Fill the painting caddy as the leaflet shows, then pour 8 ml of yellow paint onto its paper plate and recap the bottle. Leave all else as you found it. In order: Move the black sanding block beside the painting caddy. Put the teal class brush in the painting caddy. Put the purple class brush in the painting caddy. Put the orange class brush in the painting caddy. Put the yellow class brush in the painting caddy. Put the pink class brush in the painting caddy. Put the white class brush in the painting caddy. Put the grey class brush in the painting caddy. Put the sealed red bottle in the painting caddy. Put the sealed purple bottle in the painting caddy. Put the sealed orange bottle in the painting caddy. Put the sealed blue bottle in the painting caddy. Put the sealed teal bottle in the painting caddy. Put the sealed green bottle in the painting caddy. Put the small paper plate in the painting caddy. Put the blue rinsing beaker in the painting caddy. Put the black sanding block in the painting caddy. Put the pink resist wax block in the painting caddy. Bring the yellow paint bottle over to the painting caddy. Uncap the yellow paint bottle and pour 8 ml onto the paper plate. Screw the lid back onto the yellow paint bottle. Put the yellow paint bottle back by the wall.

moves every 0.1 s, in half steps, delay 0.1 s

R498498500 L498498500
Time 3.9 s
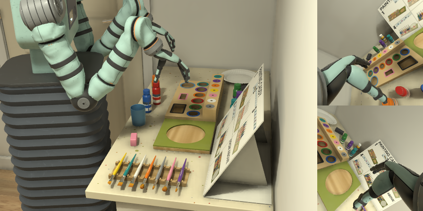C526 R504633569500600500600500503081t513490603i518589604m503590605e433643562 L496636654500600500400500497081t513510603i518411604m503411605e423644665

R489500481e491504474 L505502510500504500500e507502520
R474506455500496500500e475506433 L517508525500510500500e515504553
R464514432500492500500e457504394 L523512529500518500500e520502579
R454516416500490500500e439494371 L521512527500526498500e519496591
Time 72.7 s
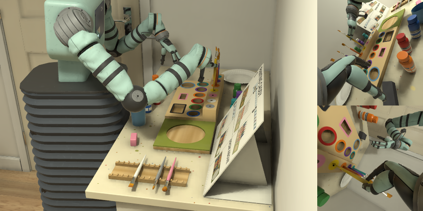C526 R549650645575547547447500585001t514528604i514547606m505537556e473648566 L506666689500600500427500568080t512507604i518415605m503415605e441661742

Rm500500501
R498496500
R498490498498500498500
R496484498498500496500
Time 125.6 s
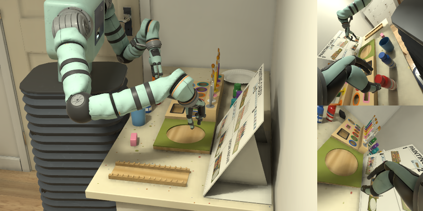C526 R523665551500600500568500573012t513522604i513556606m505536562e438634525 L491665653500600500470500596039t513486605i517435605m503435605e455664726

L498526500
L498524500t500497500i500503500m500503500
L498516502t500494500i500505500m500505500
Li500505500m500505500
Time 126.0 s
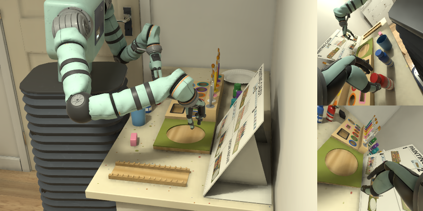C526 R523665551500600500568500573012t513522604i513556606m505536562e438634525 L491671652499600500471500596038t513486605i517436605m503436605e451665726

L498500502t500495500i500505500m500505500
L498500502t500495500i500505500m500505500
L498500502t500495500i500505500m500505500
L498500502t500495500i500505500m500505500
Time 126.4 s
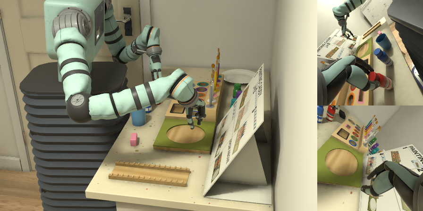C526 R523665551500600500568500573012t513522604i513556606m505536562e438634525 L490672653499600500471500596025t513480605i517442605m503442605e450665726

Lt500500499i501500500m500505500
Lt500495498i500503499m500501499
Lt501490497i500505498
Lt501488497i500506498m500501499
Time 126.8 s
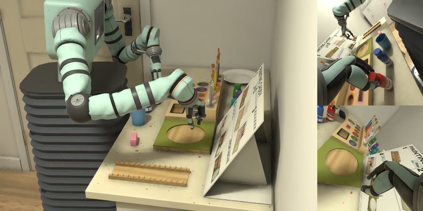C526 R523665551500600500568500573012t513522604i513556606m505536562e438634525 L490672653499600500471500596022t513480605i518444606m503446606e450665726

L498494502
L500470500m500503499e524498493
L508446500e550488491
L534440492e575476488
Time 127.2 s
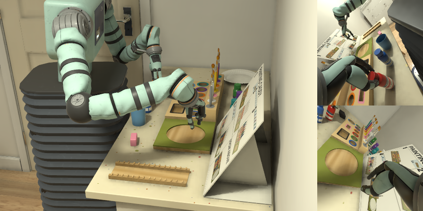C526 R523665551501600500568500573012t513522604i513556606m505536562e438634525 L490670653499600500471500596021t513477604i518444605m503444605e451665725

L559446485t501489498i499507498m500504499e585468481
L575464482e575470474
L583480479e558476467
L587490477e548480463
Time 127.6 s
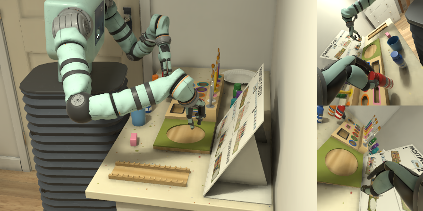C526 R523665551500600500568500573012t513522604i513556606m505536562e438634525 L502659649499600500471499596020t513477604i518444605m503445605e468659721

L587496477e544478462
L587500479e538478460
L583504479e536478464
L563514484e527480480
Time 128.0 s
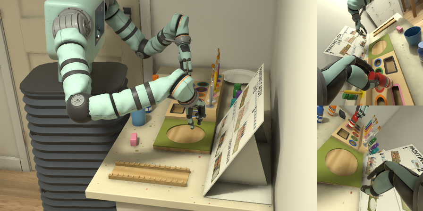C526 R523665551501600500568500573012t513522604i513556606m505536562e437634525 L522659644498600500472499596020t513477605i518444605m503445605e478654713

L542520492e518484499
L520512497e508492506
hold
hold
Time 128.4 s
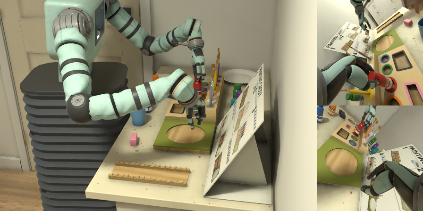C526 R523665551500600500568500573012t513522604i513556606m505536562e437634525 L532662641499600500471499596020t513477605i518444605m503445605e483650711

L496498502500500498500
L498500502
L498504504500500498500
L496508504500500496500
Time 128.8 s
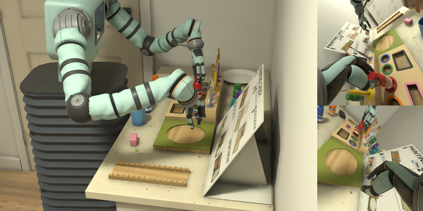C526 R523665551500600500568500573012t513522604i513556606m505536562e437634524 L532663641500600500471500596020t513477605i518444605m503445605e483650711

L496510502
L496514502
R498496502 L498520502
L498520502
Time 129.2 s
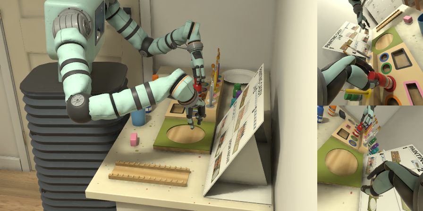C526 R523665551501600500568500573012t513522604i513556606m505536562e437634524 L532666641501600500471500596020t513477605i518444605m503445605e481652711

L498512502
hold
hold
L498500502t500495499i500504499m500502499
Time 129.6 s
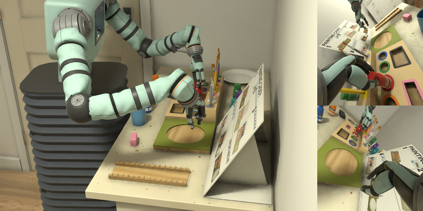C526 R523665551501600500568500573012t513522604i513556606m505536562e437634524 L532669641501600500471500596020t513477605i518445605m503445605e480653711

Lt500499500i500501500m500501500
Lt500501500i500499500m500499500
Lt500501500i500498500m500498500
L498496502t500502500i500497500m500497500
L498490502t500503500i500497500m500497500
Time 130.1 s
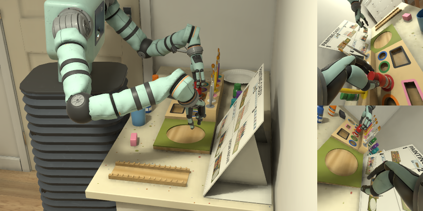C526 R523665551500600500568500573012t513522604i513556606m505536562e438634525 L532669641501600500471500596024t513479605i518443605m503443605e480653711

L498464502t500506500i500494500m500494500
L498434502500498500500t500504500i500496500
L498414502500490500500e536466498
L500400504500482500500e540460500
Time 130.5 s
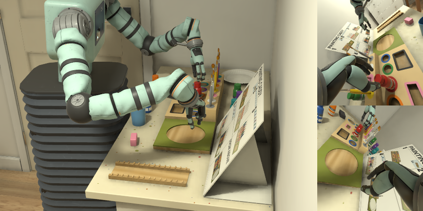C526 R523665551500600500568500573012t513522604i513556606m505536562e437634524 L532659641501600500470500595034t513484605i518437605m503437605e483650712

L503398518500480502500m501500500e545452510
L508404536500480502500e541450524
L517422559500480500500e530456540
L522444579500480500500e515466553
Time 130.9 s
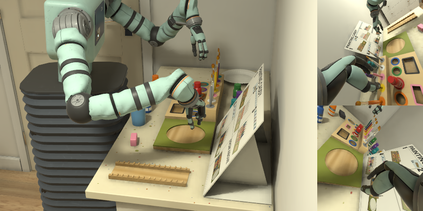C526 R523665551500600500568500573012t513522604i513556606m505536562e437634525 L534638646501600500456500590035t513484605i518437605m504437605e492640715

L527468593500480500500e499480558
L529484599500480500500e487492557
L530494601500478502500e483498555
L529498599500478502500e481498551
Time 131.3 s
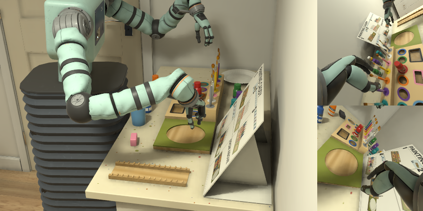C526 R523665551501600500568500573012t513522604i513556606m505536562e437634525 L541633667501600500442500581035t513484605i518437605m504437605e493635727

L530498599500480500500e479498547
L527498597500480500500e480496541
L523498583502482500500e484496531
L517496561502488500500
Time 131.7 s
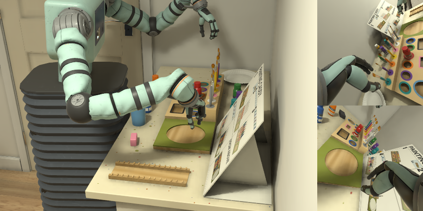C526 R523665551501600500568500573012t513522604i513556606m505536562e437634524 L548633688500600500430500571035t513484605i518437605m504437605e488635738

L508498534500494500500
hold
hold
hold
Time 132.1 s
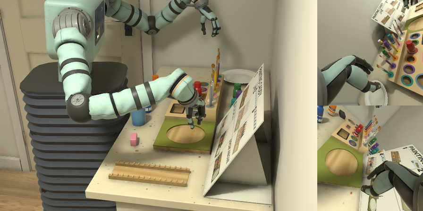C526 R523665551500600500568500573012t513522604i513556606m505536562e437634525 L550633694500600500427500568035t513484605i518437605m504437605e486634741

L498496500
hold
L498496500
hold
L496496500
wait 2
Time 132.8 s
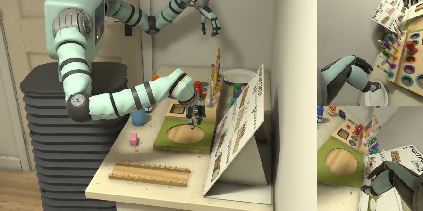C526 R523665551500600500568500573012t513522604i513556606m505536562e437634525 L549633693500600500427500568035t513484605i518437605m504437605e486634741

B500499499
B501492490
B501480474
B501467458
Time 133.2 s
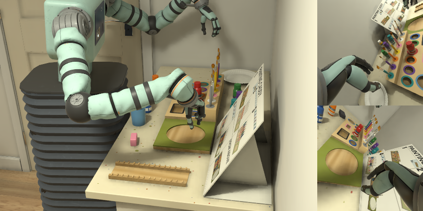C526 R522665549500600500569500572012t513522604i513556606m505536562e436634523 L550633691500600499428500569035t513484605i518437605m504437605e488634739

B502456446
B502451439
B501451438
B501456445
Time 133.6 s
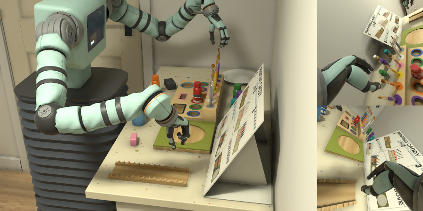C526 R504666515500600500579500561012t513522604i513557606m505536562e415634504 L554633651500600500440500580035t513484605i518437605m504437605e500634709

B501465457
B501478472
hold
hold
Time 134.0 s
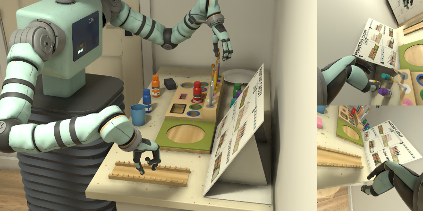C526 R484666488501600500587499550012t513522604i513556606m505536562e395634490 L551632616500600500451500587035t513484605i518437605m504437605e506634683

hold
hold
hold
hold
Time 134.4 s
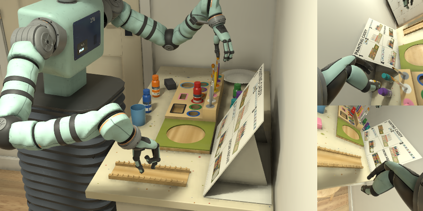C526 R485665490500600500587500550012t513522604i513556606m505536562e395634490 L553633618500600500451500587035t513484605i518437605m504437605e506634682

L497496499
hold
hold
hold
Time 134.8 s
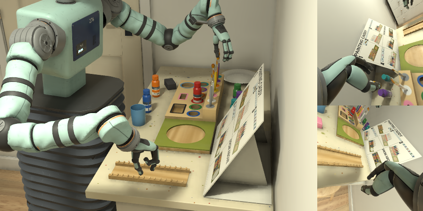C526 R484665489501600500587500550012t513522604i513556606m505536562e395634489 L552633617500600500451500587035t513484605i518437605m504437605e506634682

L520498507500506500500t500502500i500498500m500498500
L543498512500514500500
L551502515500522500500
L549508516500530500500
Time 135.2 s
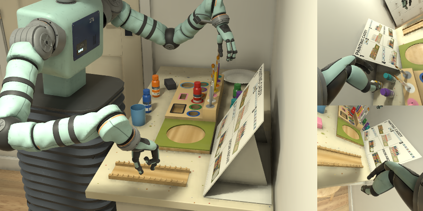C526 R484665489501600500587500550012t513522604i513556606m505536562e395634490 L557633618499600500455500590037t513485605i518436605m504436605e508633681

L544518515499534498500
L537526514501534497500
L528534511501534497500
L520542507499534498500e507496467
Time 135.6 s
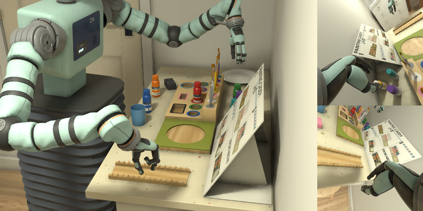C526 R484665489500600500587500550012t513522604i513556606m505536562e395634490 L567637621499600500479500598038t513486605i518435605m504435605e511629676

L515544505499534498500e506498466
L510548503499534498500
L503548503502536499500
L501548504502536499500
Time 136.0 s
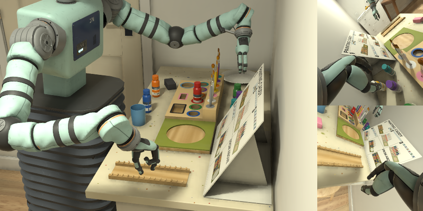C526 R484665489500600500587500550012t513522604i513556606m505536562e395634490 L571648622500600499506501600038t513486605i518435605m504435605e512628670

L499548503499534498500
L496546501499532498500
L496542501502524499500
L496536501502516499500
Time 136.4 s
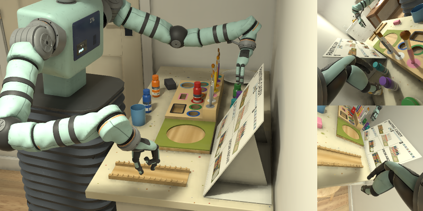C526 R484665489500600500587500550012t513522604i513556606m505536562e395634490 L572659622500600499532501595038t513486605i518435605m504435605e514626664

L498520501
L499504503
hold
hold
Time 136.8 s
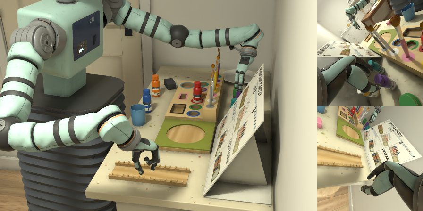C526 R484665489500600500587500550012t513522604i513556606m505536562e395634490 L572665622500600500539500592038t513486605i518435605m504435605e514625662

L496510501
L496522500
L496526500
L496522500499502498500t500496500i500503500m500503500
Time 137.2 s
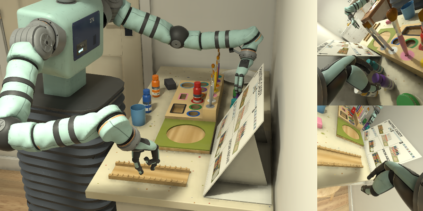C526 R484665489500600500587500550012t513522604i513556606m505536562e395634490 L572668622500600500539500592038t513486605i518435605m504435605e514626661

L496512500t500494500i500505500m500505500
L496504501t500494500m500505500
Lt500494500i500505500m500505500
L496498501t500495500i500505500m500505500
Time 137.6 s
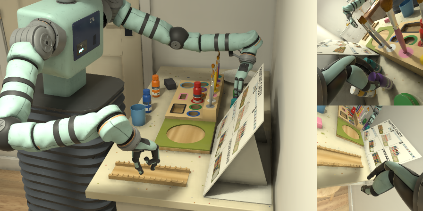C526 R484665489500600500587500550012t513522604i513556606m505536562e395634490 L571672622500600500539500592028t513481605i518440605m504440605e513626661

L496500501t500495500i500505500m500505500
Lt500500499i500505500m500505500
Lt500497499i500501500m500501500
Lt501492498i499503499m500500499
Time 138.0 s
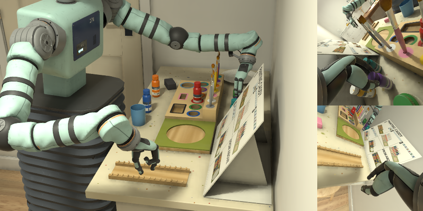C526 R484665489500600500587500550012t513522604i513556606m505536562e395634490 L571672622500600500539500592022t513480605i518445606m504445606e513627661

L499498503t501486497i499504498m500501499
Li499506498m500503499
Li500507498m500504499
Lt501490497
hold
L496498501
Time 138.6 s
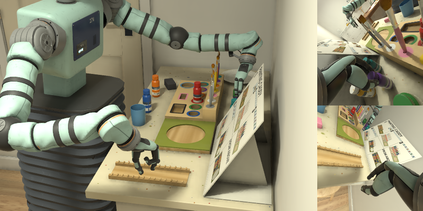C526 R484665489500600500587500550012t513522604i513556606m505536562e395634490 L571672622500600500539500592020t513477604i518444605m504443605e513626661

L494498502
hold
hold
hold
L496466501500496500500
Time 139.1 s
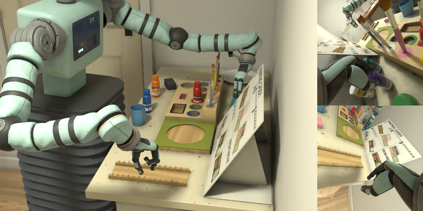C526 R484665489500600500587500550012t513522604i513556606m505536562e395634490 L571672622500600500539500592020t513477604i518444605m504444605e513627661

L496430501500492500500
L497406503500486500500
L499394503500480500500
L498390501500478500500
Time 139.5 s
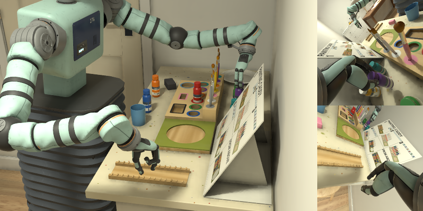C526 R484665489500600500587500550012t513522604i513556606m505536562e395634490 L571660622501600500533500594020t513477604i518444605m504443605e513627664

L496390501499476503500
L495390504499476503500
L493392509498478501500e513460518
L482400526498478501500e508468533
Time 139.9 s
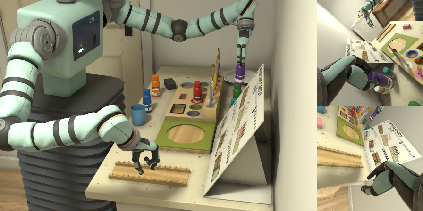C526 R484665489500600500587500550012t513522604i513556606m505536562e395634490 L571636622501600501516499599020t513477604i518444605m504444605e516620670

L470412545498476501500
L455440568500476500500
L444466583499478503500
L437484590499478503500e455516598
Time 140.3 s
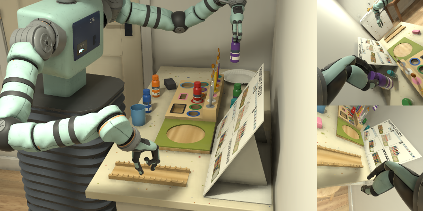C526 R484665489500600500587500550012t513522604i513556606m505536562e395634490 L565618631501600500498500600020t513477604i518444605m504444605e515616683

L436496590499476503500e447518592
L436500590499476503500e438514592
L437504590501478502500e432510587
L441518586501478502500e426520575
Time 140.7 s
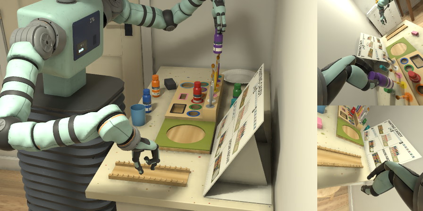C526 R484665489501600500587500550012t513522604i513556606m505536562e395634490 L551616650501600499480501598020t513477604i518444605m504444605e503619705

L444534579501478504500e422536559
L457562561501478504500e426558532
L472588540501476502500e431578504
L487602522501476502500e439586480
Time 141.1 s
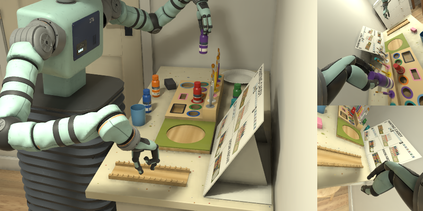C526 R484665489501600500587500550012t513522604i513556606m505536562e395634490 L540624667501600500463501593020t513477604i518444605m504444605e487628718

L495606508501478502500e447588460
L498606501501478502500e448586447
L497602499502478499500e448578441
L496586501502484499500e456562444
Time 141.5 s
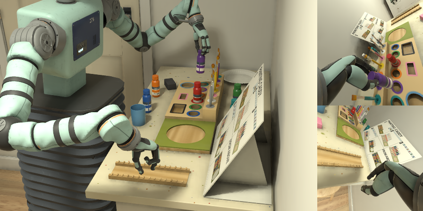C526 R484665489500600500587500550012t513522604i513556606m505536562e395634490 L538648670500600499447501585020t513477604i518444605m504444605e474647710

L496564501502490499500e468542454
L498534501
Lt500490498m500505498
hold
